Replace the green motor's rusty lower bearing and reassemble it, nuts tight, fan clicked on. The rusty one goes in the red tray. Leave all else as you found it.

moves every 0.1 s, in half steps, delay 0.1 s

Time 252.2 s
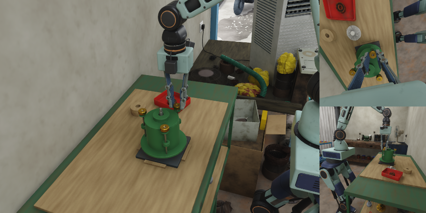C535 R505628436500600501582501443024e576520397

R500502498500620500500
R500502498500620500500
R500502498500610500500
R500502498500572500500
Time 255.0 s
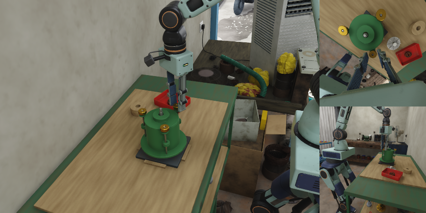C535 R505628436499600501421499561035e580519408

R500500500500382500500
R500500498500380500500
R500500502502380500500
R500500502502396500478
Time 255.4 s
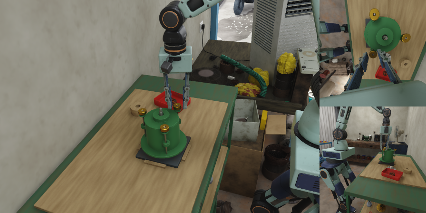C535 R505628436499600501403499476035e580519409

R500500500500480500500
R500500500500568500500
R502500500500612500500
R502500500500622500500
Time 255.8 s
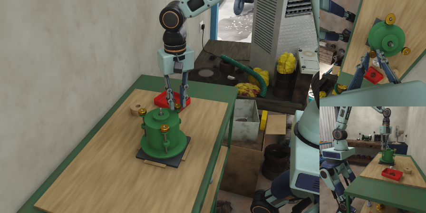C535 R505628436499600501400499503026e580519408

R502500500500620500500
R502500500500618500500
R502500500500620500500
R502500500500618500500
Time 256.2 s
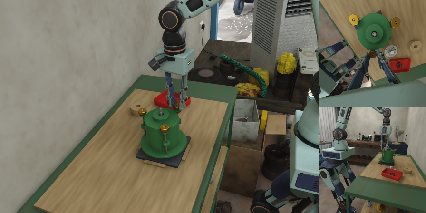C535 R505628436500600501432499573026e579519406

R502500500500620502500
R504500500500622502500
R504500500500620500500e495502484
R502502500500618500500
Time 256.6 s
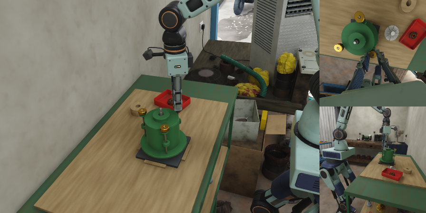C535 R505628436499600501515499599026e579519404

R502502500498618500500
R502502500498618500500
R502502500498622500500
R502502500500620500500
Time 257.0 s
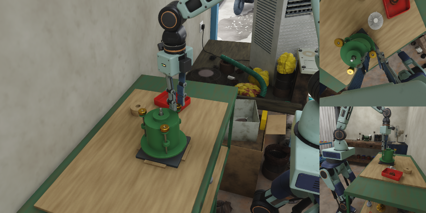C535 R505628436500600501592500539026e577520402

R502502500500618500500
R502502500500618500500
R502502500500618500500e495502480
R502502500500620500500
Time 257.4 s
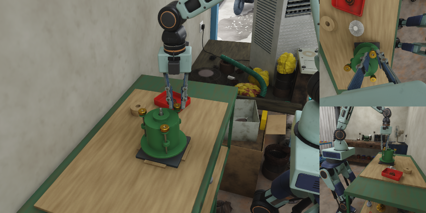C535 R505628436500600501589501454026e576520399

R502502500500620500500
R502502500500618500500
R502502500500618500500
R502502500500610500500e490506475
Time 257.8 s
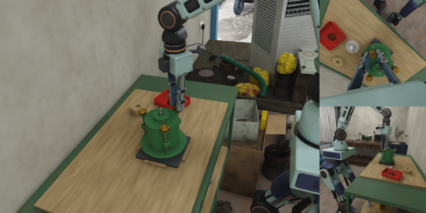C535 R505628436499600501518501402026e575521395

R502502500500570500500
hold
R502502500500504498500
hold
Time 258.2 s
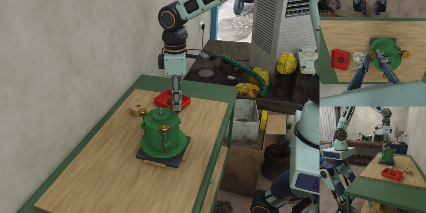C535 R505628436499600501487501401026e574521392

hold
R502502500500450500510
R500502500500398500500
R500502500500380500500
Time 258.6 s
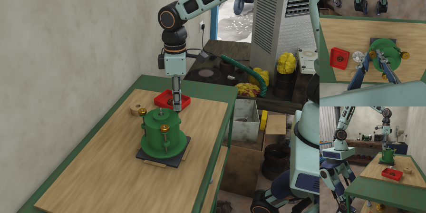C535 R505628436500600501523501403034e575521394

R498500500500380500500
R500498500500382500500
R500498500500380500500
R500500500500382500500
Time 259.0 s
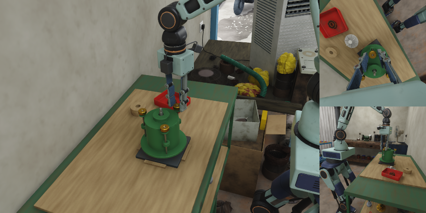C535 R505628436500600501590500457036e576520399

R500500500500380500500
R500500500500380500500
R500498500500378500500
R500500500500382500500
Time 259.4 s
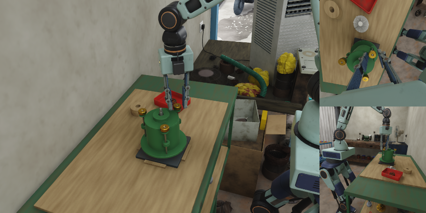C535 R505628436500600501594500535036e578520402

R500500500500382500500
R500500500500382500500
R500500500500382500500
R500500500500380500500
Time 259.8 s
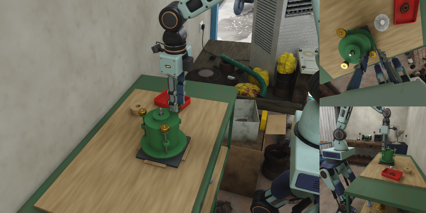C535 R505628436499600501521500598036e579519405

R500500500500380500500
R500500500500382500500
R500500500502382500500
R500500500502382500500
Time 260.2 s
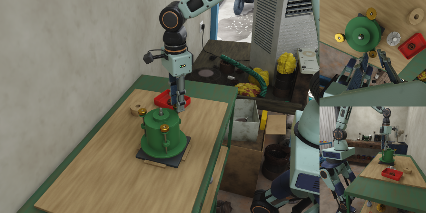C535 R505628436499600500445499584036e580519407

R500500500500382498500
R500500500500380498500
R500500500500382500500
R500500500500380500500
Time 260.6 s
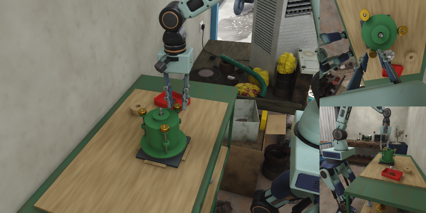C535 R505628436499600501400499498036e580519409

R500500500500398500477
R500500500500482500500
R500500500500568500500e495500486
R500500500500610500500
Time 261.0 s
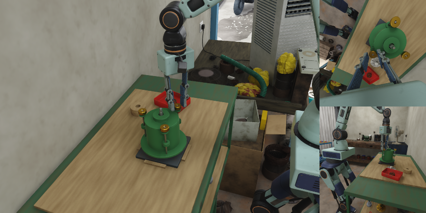C535 R505628436499600501402499481025e580519409

R502500500500620500500
R502500500500620500500
R502500500500620500500
R502500500500622500500
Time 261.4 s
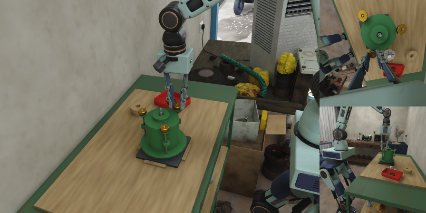C535 R505628436500600501424499565024e579519407

R502500500500618500500
R502500500500618500500
R502500500500620502500
R502500500500620502500
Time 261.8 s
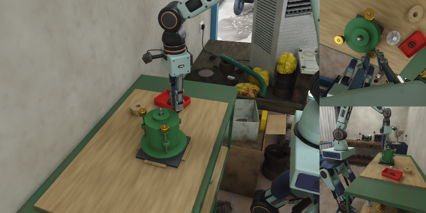C535 R505628436500600501492499600024e579519405

R502500500500620500500
R502500500500620500500
R502500500500618500500
R502502500500620500500e493502482
